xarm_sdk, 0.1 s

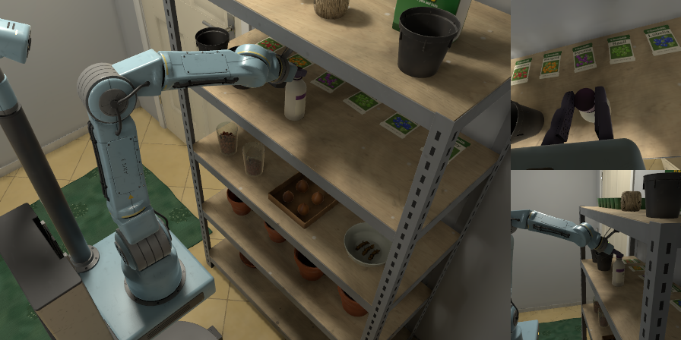R 583 0 155, 86 1 -50, 1 -100 0, 28. Base. Camera -172 -716 901, 44 52 -73, 76 -65 -2
arm.set_servo_cartesian([583.5, -0.2, 155.1, -179.5, -59.8, 0.1])
arm.set_gripper_position(333)
base.move(0.0, 0.0, 0.0)

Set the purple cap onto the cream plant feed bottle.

arm.set_servo_cartesian([581.4, 0.7, 151.6, -180.5, -59.5, -6.8])
arm.set_gripper_position(0)
base.move(0.2, 0.0, 0.0)
